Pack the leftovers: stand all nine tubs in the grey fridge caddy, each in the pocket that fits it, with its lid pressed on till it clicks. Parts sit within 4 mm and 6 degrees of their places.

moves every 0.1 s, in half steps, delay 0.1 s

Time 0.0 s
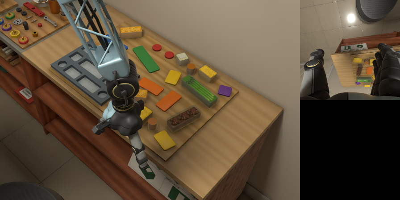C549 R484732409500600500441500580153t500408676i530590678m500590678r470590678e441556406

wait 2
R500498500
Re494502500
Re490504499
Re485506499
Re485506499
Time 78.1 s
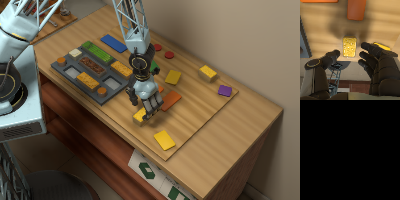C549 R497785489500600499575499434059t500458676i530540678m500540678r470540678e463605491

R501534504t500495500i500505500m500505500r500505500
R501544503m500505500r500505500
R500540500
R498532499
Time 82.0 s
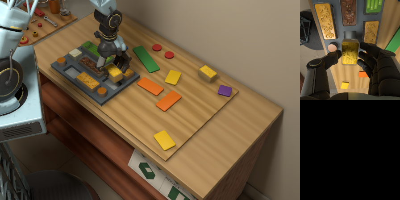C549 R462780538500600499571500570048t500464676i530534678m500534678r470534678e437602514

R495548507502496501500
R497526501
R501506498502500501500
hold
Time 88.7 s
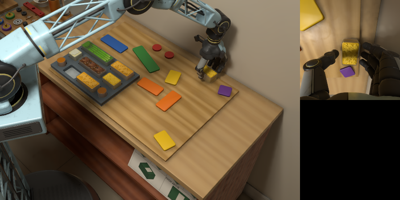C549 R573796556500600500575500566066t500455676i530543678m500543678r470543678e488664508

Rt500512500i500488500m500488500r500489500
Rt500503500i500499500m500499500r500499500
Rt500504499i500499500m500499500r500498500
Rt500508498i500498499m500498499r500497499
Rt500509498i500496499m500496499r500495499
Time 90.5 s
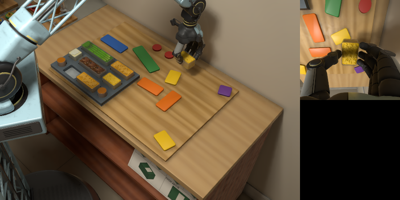C549 R541775556500600500574500567048t500464676i530535678m500534678r470534678e472629509

R365500503499496502500e435442515
R365500503
R364498501499498502500
R366498501499498502500
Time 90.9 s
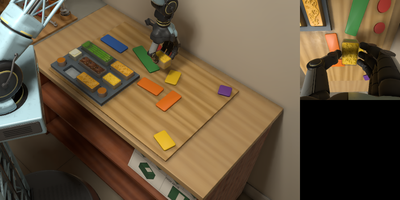C549 R511775556500600500573500568048t500464676i530535678m500534678r470534678e455614512

R366498501499496502500
R366500501
R364500501499496502500
R364500501
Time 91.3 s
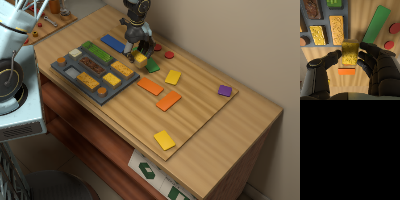C549 R483775557500600500571500570048t500464676i530535678m500534678r470534678e442606515

R365498503500498500500
R366498501498498499500
R365498503499496502500
R366500501499496502500
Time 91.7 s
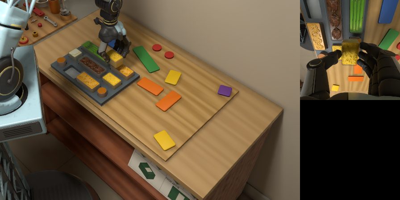C549 R460775557501600500570499571048t500464676i530535678m500534678r470534678e430602518

R366500501
R364500501499498502500
R363500503499498502500
R379510502
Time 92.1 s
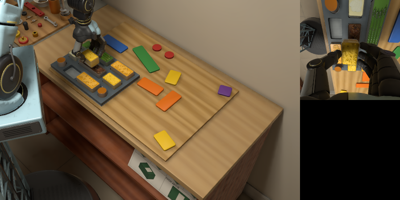C549 R429775557500600500569500572048t500464676i530535678m500534678r470534678e411598521

R397532502500498500500
R428554500
R461564501
R487552500499500502500
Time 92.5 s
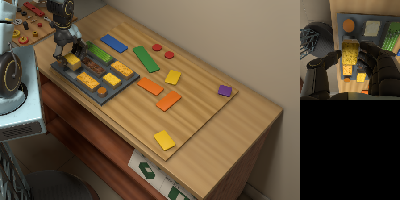C549 R414783558501600500568500573048t500464676i530535678m500534678r470534678e402601527

R499528497
hold
hold
hold
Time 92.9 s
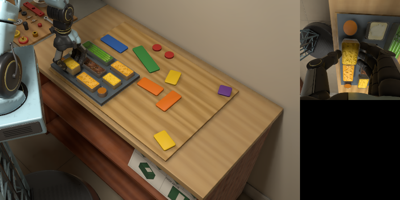C549 R413788558500600499568501573048t500464676i530535678m500534678r470534678e404607532

R500498500
hold
hold
R501504496
R502512494501498498500
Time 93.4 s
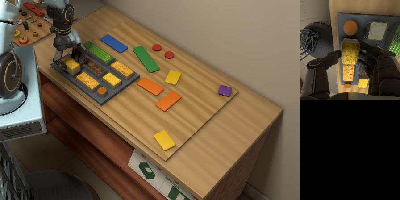C549 R413788558500600499568501573048t500464676i530535678m500534678r470534678e404607532

R502522494
R501526498
R501526498
R501520498
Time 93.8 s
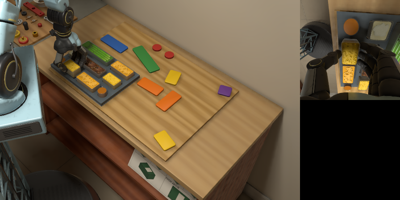C549 R413792557501600500568500574048t500464676i530535678m500534678r470534678e404610535

hold
R500504500
R500500500
hold
hold
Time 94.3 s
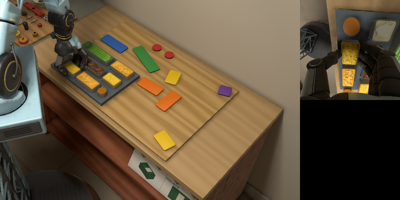C549 R413795557501600500568500574048t500464676i530535678m500534678r470534678e405612537

Rt500505499i500497500m500498500r500497499
R500498500t500501500i500499500m500500501r500499500
R500496500t500499500i500501500m500501500r500501500
R500494500r500501500
R500488500t500499500i500501500m500501500r500501500
R500480500i500502500m500502500r500502500
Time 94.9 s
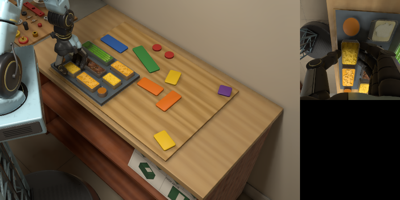C549 R413794557501600500568500574051t500462676i530536678m500536678r470536678e405611536

R501468498t500496500i500504500m500504500r500504500
R501462498r500505500
R500458500r500503500
R500460500
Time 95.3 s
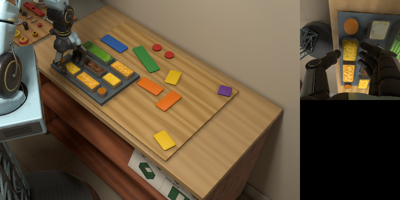C549 R413789557501600500568500574056t500459676i530539678m500539678r470539678e404607532

R500474500
hold
R500500500
hold
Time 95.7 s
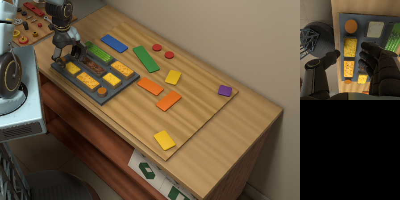C549 R413783557501600500568500574058t500458676i530540678m500540678r470540678e402602529

hold
hold
hold
Rt500497501i500505501m500503501r500505501
Rt500485504i500520502m500515503r500520502
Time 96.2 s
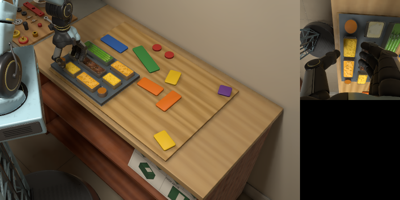C549 R413783557501600500568500574059t500458676i530540678m500540678r470540678e402603529

Rt500467504i500552497m500533503r500551497
Rt500456500i500570485m500542500r500570484
Ri500562478m500536496r500561477
Rt500480496i500530485r500531484
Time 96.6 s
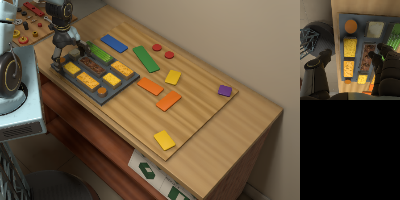C549 R413783557501600500568500574141t500418680i530609669m500582681r470608669e402603529

Rt500488496i500515488r500512491
Rt500493497i500507494r500506496
Rt500496498m500501500
R515498499500504500500t500502499m500496500r500504497
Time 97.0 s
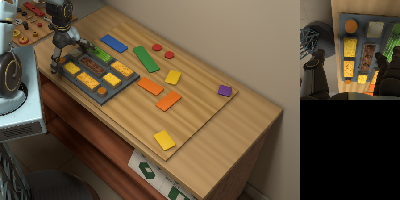C549 R413783557501600500568500574153t500408676i530624657m500590678r470623658e402603529

R544496496500508500500t500506500m500492500
R572494496500512500500t500509500m500490500
R584496496500516500500t500510500m500490500
R586498496500520500500t500510500m500490500
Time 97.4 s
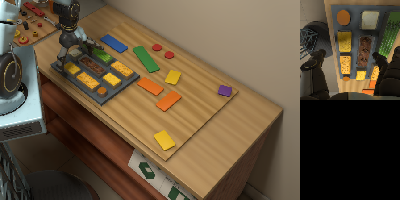C549 R423783556501600500572500569142t500416676i530625657m500581678r470624657e407602528

R586500496500522500500t500508500m500489500
R586500496501524498500t500507500m500489500
R586500496501526498500t500506500m500489500
R586498496501526498500t500507499m500489500
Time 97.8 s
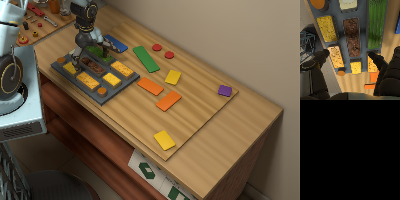C549 R442783556501600499584500555116t500426677i530625657m500566678r470624657e419604525

R588498497501526498500t500507499m500489500
R587500495501528498500t500508499m500489500
R586500496503530499500t500508500m500489500e535514497
R586500496503530499500t500509500m500488496e532514499
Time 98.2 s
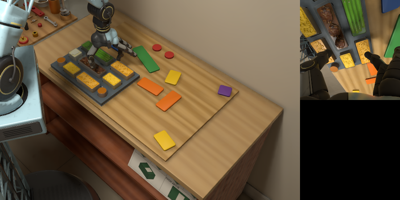C549 R457783555501600499592499540098t500434676i530625657m500554678r470624657e426606524

R586498496501530498500t500509500m500495500e532516499
R586498496500532500500t500510500m500496497e532518499
R586500496500532500500t500510500m500498497e532520501
R587500495501530498500t500509500m500497497
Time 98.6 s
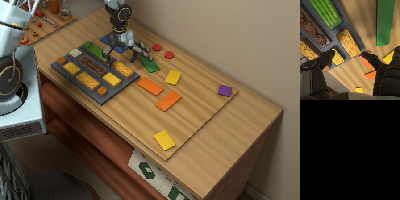C549 R475783554501600500598499519079t500443676i530625657m500545676r470624657e433609524

R587500495501530498500t500509495
R584500496501530498500t500503500i500499501m500493499r500499501
R586500496501530498500i500500501m500500499r500501500
R585498498501528498500t500502498m500501500
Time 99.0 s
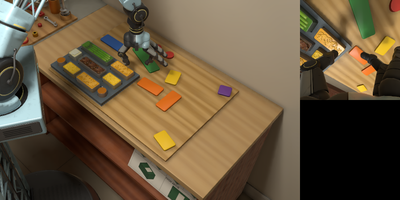C549 R492783554502600500600498497066t500452674i530624657m500541673r470624657e439613524

R586500496501526498500t500507498i500498501m500495499r500498501
R586500496501524498500t500513497i500495504m500485497r500494505
R587500495501524498500t500500501i500502498m500501500r500501499
R586500496501522498500t500497498i500505496m500507501
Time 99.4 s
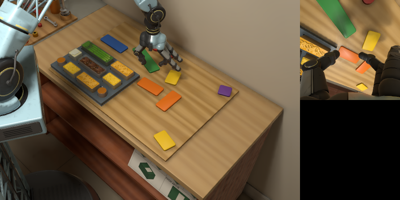C549 R512783553502600499597498477051t500459673i530618663m500533672r470618663e447621525

R587502495499520497500i500505496r500508493
R580514496501518498500i500505496m500505501r500505496
R571534497501516498500
R554552498501510498500
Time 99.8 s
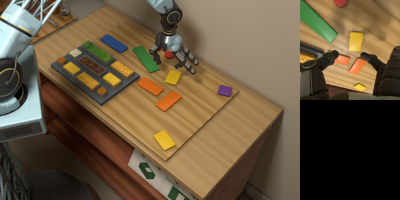C549 R528786552503600498593497464066t500454671i530623658m500543674r470624657e455630526

R530564500i500502498
R511554500
R501530498501500498500
hold
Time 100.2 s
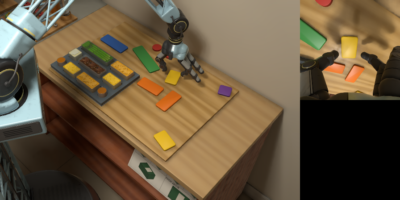C549 R532796552503600498593497463066t500454671i530623659m500543674r470625657e460638528

hold
hold
hold
R499516504
R498530506
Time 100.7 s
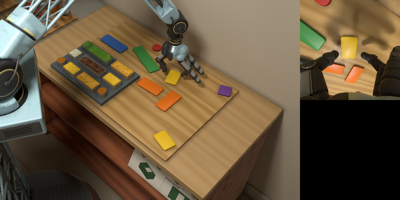C549 R532796552504600498593496463066t500454671i530623659m500543674r470625657e460639528

R499534504
R499524502
R498518499
R500514500
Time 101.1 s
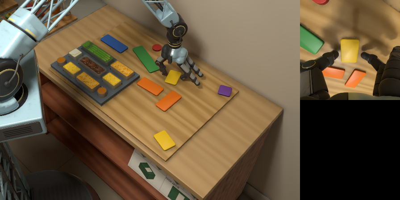C549 R532802553503600498593496463066t500454671i530623659m500543674r470625657e461643529

R500508500
hold
hold
Rt500500501
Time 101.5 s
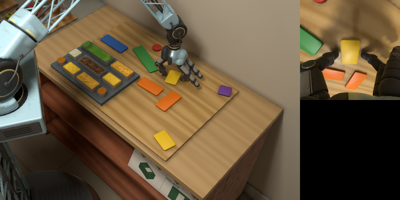C549 R532803553503600499593497463066t500454671i530623659m500543674r470625657e462644529

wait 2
R500510500t500504495i500502498m500497495
R500518500t500507489m500493490
R503522499t500511487m500491487
R503522497t500511491m500490491
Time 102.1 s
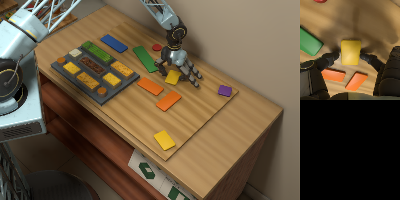C549 R532805553503600499593497463056t500459665i530622659m500538667r470625657e462644529

R503516499t500507497m500501500
R501510498t500501506i500502498m500497502r500498502
Rt500497509i500499501m500495501r500495504
Ri500497502m500493500r500494505
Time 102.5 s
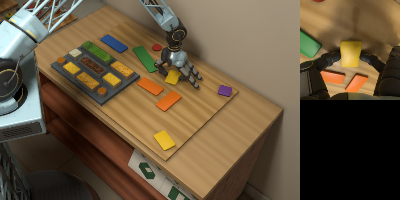C549 R532806553503600499593497463052t500461662i530621660m500537663r470623658e463646529

Ri500497502r500494505
Rt500503499i500497502m500493495r500493505
Ri500494504r500493505
Rt500502499i500506495r500506495
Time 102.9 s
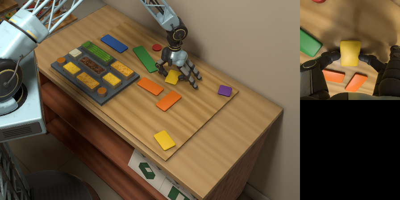C549 R532805553502600499593498463050t500461664i530618663m500534662r470616664e463645529

Rt500501501i500506495m500495497r500506495
Ri500506495m500495498r500506495
Ri500505496r500506495
Rm500496499r500504497
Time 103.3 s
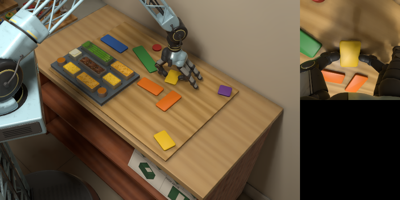C549 R532806553502600499593497463051t500460662i530622659m500534660r470621660e463646529

Rt500501501i500503497r500503497
Ri500502498r500502498
Ri500502498
Ri500502498
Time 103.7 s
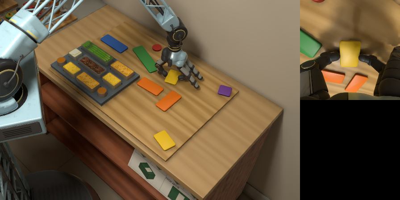C549 R532806553503600499593497463051t500460662i530624657m500534660r470626656e463646529

Ri500502498m500497499
Rt500500501i500502498
Ri500502498
Rm500497500
R499508497i500502498
R499502497
R499490497m500498500
R499464497
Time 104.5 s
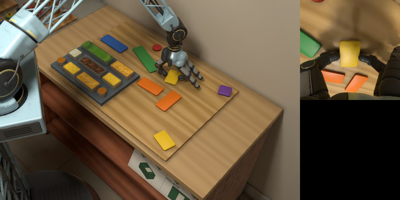C549 R532805553503600499593497463052t500459662i530624658m500534661r470626655e463645529

R501434498e476454496
R498410499500500500500e469438491
R490404499499496502500t500501500e467432486
R472420494499488502500e468432482
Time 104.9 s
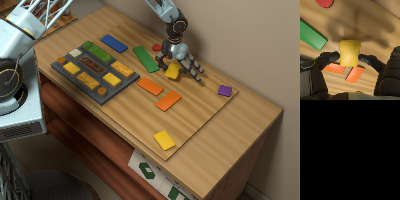C549 R531790553503600499593497463052t500459663i530624658m500533661r470626655e457634527

R450444491499478502500t500501501e469438480
R418472486499464502500e467440478
R394490482499452502500e468440476
R375498477499442502500e469440472
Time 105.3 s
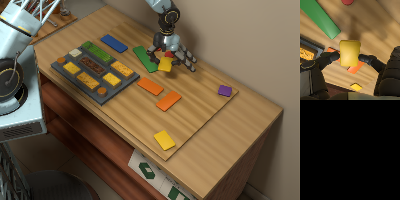C549 R516782550503600499599497486052t500459664i530624658m500533661r470626655e451621522

R370500477499434502500e472442471
R366500476499428504500e475448470
R366500476499426504500
R366500476499430504500
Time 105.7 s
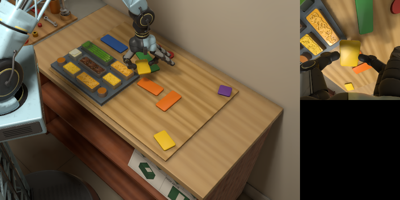C549 R490782546502600500594498534052t500459665i530624658m500533661r470626655e445609516

R368502477499436502500
R382508480499446502500
R402516484497458503500
R434532489497474503500
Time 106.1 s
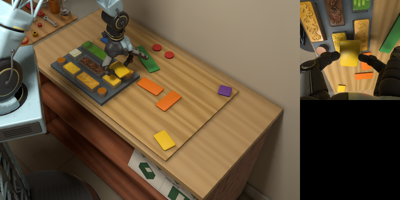C549 R466783541501600500573499568051t500459665i530624658m500533661r470626655e439604515

R462542493499484504500
R484534497
R497514497499498502500
hold
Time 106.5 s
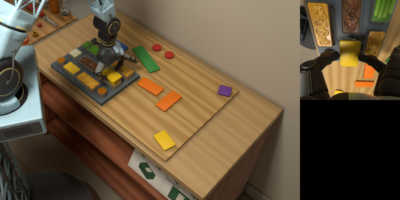C549 R461789541500600500568500573051t500459665i530624658m500533661r470626655e441608518

hold
hold
R500500500
hold
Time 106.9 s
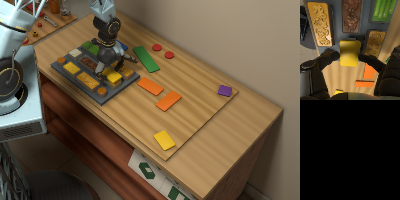C549 R461789540500600499568501573051t500459665i530624658m500533661r470626655e441608518

R500506500498500499500
R504516499492498499500
R504520501489498500500
R501518503
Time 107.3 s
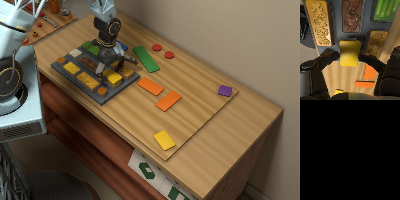C549 R461791540500600496568503574051t500459665i530624658m500533661r470626655e440610521

R501512498
R502506494
R500502494501500498500
R499502491
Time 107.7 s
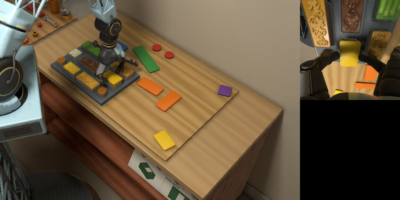C549 R462793540500600494568504573052t500459664i530624658m500534661r470626655e439613524

R499502491503500499500
R500502494504500499500t500501501
R499502496506500500500
R498502499506500500500
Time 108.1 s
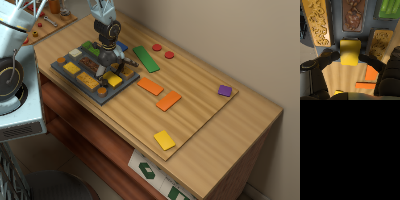C549 R461794539501600496568502574051t500459665i530624658m500534661r470626655e440612523

R500502500504500499500
R500502500503500499500
hold
Rt500501500
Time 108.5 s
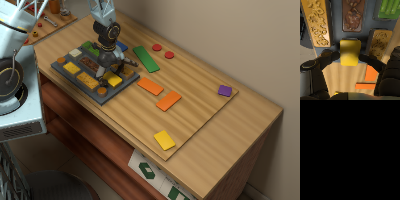C549 R461794539501600499568500574051t500460665i530624658m500534661r470626655e442612521

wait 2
R500500500i500501499m500499500
R500498500t500499500i500501500m500499500
R500496500t500499501m500501501
R500494500m500501502
R500490500t500499502m500502503
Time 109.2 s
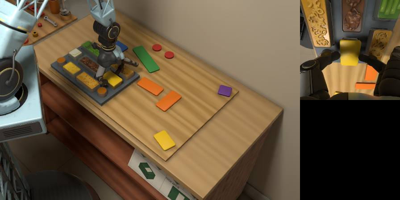C549 R461794539501600499568500573052t500459666i530624658m500534661r470626655e442612521

R500486500t500496505m500506508r500499501
R501478498t500496507m500508511
R502472501500498500500t500498504
R512462508500492500500t500500501r500499501
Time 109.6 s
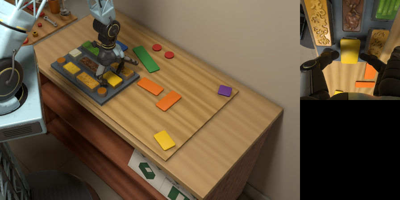C549 R462790539501600499568500574065t500455672i530624658m500542671r470626656e440608518

R528458523502484501500t500501499
R557466543502470501500
R581480560500456500500t500500499
R597494574500442500500
